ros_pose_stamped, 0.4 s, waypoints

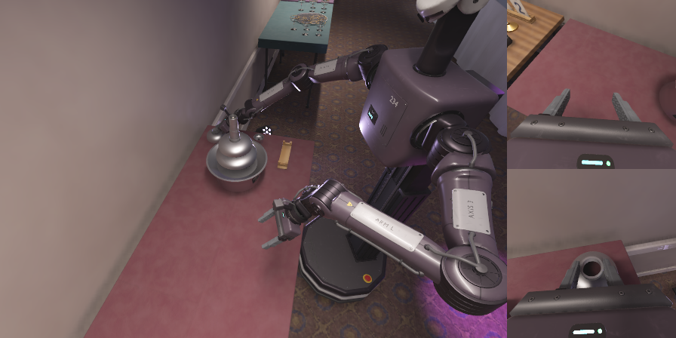R 695 -540 67, 70 -35 -62, -45 -89 0, 43. L 527 221 257, 67 0 -74, 0 -100 0, 80. Base. Camera 591 591 984, -6 -66 -75, -99 11 -2
right_pose: {position: {x: 0.6952, y: -0.5397, z: 0.0667}, orientation: {x: 0.876, y: -0.207, z: 0.425, w: 0.100}}
right_gripper: {position: 0.0430}
left_pose: {position: {x: 0.5270, y: 0.2207, z: 0.2571}, orientation: {x: 0.933, y: 0.001, z: 0.359, w: 0.002}}
left_gripper: {position: 0.0802}
base: {forward: 0.0000, left: 0.0000, turn_left: 0.000}

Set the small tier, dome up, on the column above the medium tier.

right_pose: {position: {x: 0.6784, y: -0.4848, z: 0.2111}, orientation: {x: 0.891, y: -0.125, z: 0.432, w: 0.062}}
right_gripper: {position: 0.0332}
left_pose: {position: {x: 0.5265, y: 0.2206, z: 0.2574}, orientation: {x: 0.933, y: 0.001, z: 0.359, w: 0.002}}
base: {forward: 0.0000, left: 0.0002, turn_left: 0.000}
